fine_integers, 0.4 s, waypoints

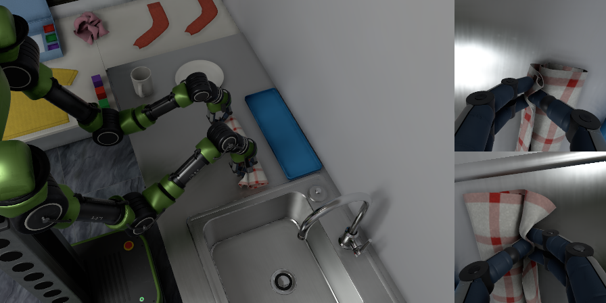R 648 -55 45, 0 0 -100, -100 1 0, 0, tips 0 -7 146, 12 5 148, -12 3 146. L 640 166 53, 0 0 -100, 99 12 0, 0, tips 0 6 145, 12 -5 148, -12 -6 148. Base. Camera 335 -793 1334, 18 53 -83, 94 -34 -1
64753,-5480,4501,22104,-22261,31,0,0,-743,14561,1152,462,14770,-1151,348,14587,64000,16587,5297,20797,23522,37,0,0,578,14498,1151,-476,14750,-1152,-601,14764,0,0,0

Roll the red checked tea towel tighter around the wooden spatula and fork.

68578,-5508,4817,22109,-22274,38,0,0,1929,12961,1151,-1825,13495,-1151,-1439,13594,69283,16645,5177,20789,23512,61,0,0,-1779,13087,1152,1669,13572,-1152,1620,13572,1,-12,-3
